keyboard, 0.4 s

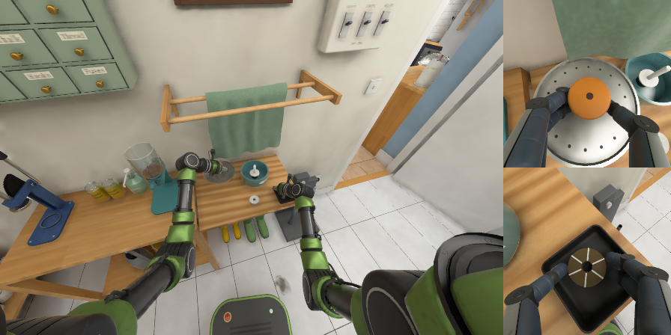R 190 797 552, 17 85 51, 95 -1 -30, 54, tips 0 -37 145, 12 36 147, -12 33 145. L -178 663 600, 4 79 61, 99 3 -10, 23, tips 0 23 144, 12 -15 146, -12 -18 145. Camera 823, 0 73 68, 100 0 0

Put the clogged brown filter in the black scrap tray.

R> r19 s1 q1 z5 middle 0 5 2 L> x15
